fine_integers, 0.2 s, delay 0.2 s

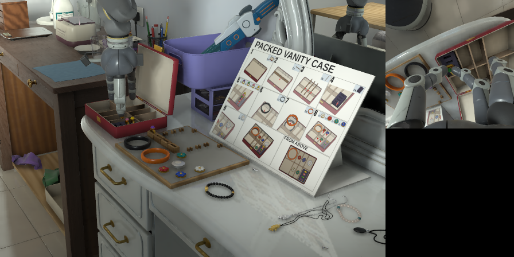R 522 326 83, 1 3 -100, 34 94 3, 7, tips 0 -17 175, 30 97 176, 0 14 177, -30 95 176. Camera 101 -1038 613, 39 83 -39, 91 -42 2
52221,32591,8266,5341,30871,517,711,0,-1658,17523,3034,9676,17587,0,1383,17724,-3034,9492,17587

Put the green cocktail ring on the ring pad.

52177,32695,7049,5326,30881,597,0,0,-1062,17296,3034,9640,17604,0,350,17319,-3034,9536,17593
